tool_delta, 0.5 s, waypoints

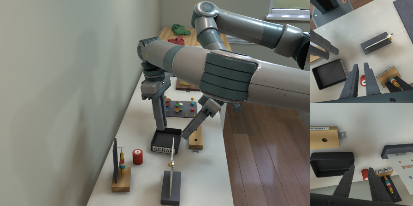R 120 615 931, -61 78 -15, -14 -29 -95, 36. L 27 527 852, 14 99 -7, -41 -1 -91, 15. Base. Camera 722, 0 46 89, 100 -1 0

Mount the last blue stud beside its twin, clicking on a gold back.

R445321480507557502500 L507325500503444533500 B500500500
